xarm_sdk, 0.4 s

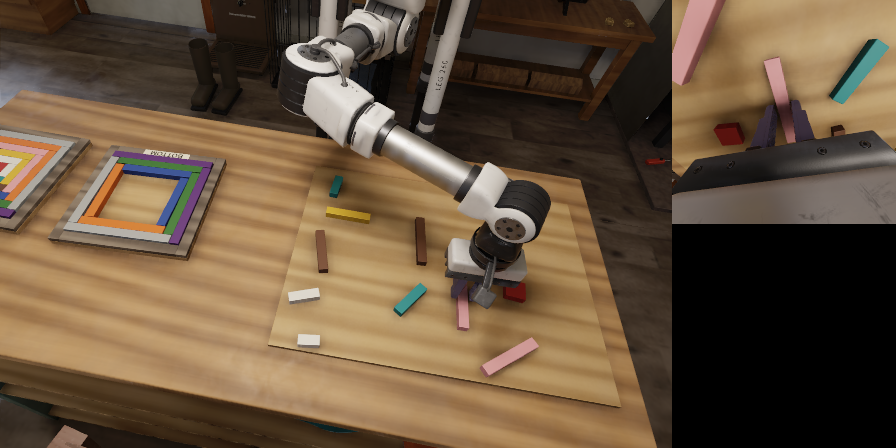R 753 214 31, -1 0 -100, 2 -100 0, 22. Base. Camera 1125 13 641, -61 -6 -79, -17 98 6
arm.set_servo_cartesian([752.7, 214.1, 30.5, -179.8, 0.5, 1.2])
arm.set_gripper_position(171)
base.move(0.0, 0.0, 0.0)

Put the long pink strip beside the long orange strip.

arm.set_servo_cartesian([752.2, 212.7, 43.0, -179.8, 0.5, 0.9])
arm.set_gripper_position(66)
